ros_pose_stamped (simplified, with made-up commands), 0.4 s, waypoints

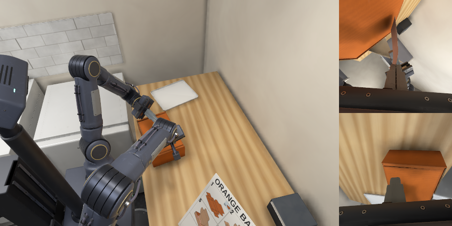R 397 156 145, 17 41 -89, -95 -18 -26, 0. L 339 280 168, 51 -85 -15, 66 28 70, 0. Base. Camera 323 -433 933, 8 69 -72, 98 -18 -6
right_pose: {position: {x: 0.3969, y: 0.1558, z: 0.1450}, orientation: {x: -0.765, y: 0.602, z: 0.064, w: 0.221}}
right_gripper: {position: 0.0000}
left_pose: {position: {x: 0.3389, y: 0.2804, z: 0.1678}, orientation: {x: 0.597, y: 0.467, z: -0.080, w: 0.648}}
left_gripper: {position: 0.0000}
base: {forward: 0.0000, left: 0.0000, turn_left: 0.000}

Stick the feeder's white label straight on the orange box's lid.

right_pose: {position: {x: 0.4036, y: 0.2454, z: 0.1269}, orientation: {x: -0.767, y: 0.600, z: 0.062, w: 0.218}}
right_gripper: {position: 0.0003}
left_pose: {position: {x: 0.3305, y: 0.2806, z: 0.1544}, orientation: {x: 0.590, y: 0.516, z: -0.153, w: 0.602}}
left_gripper: {position: 0.0003}
base: {forward: -0.0001, left: 0.0002, turn_left: 0.000}
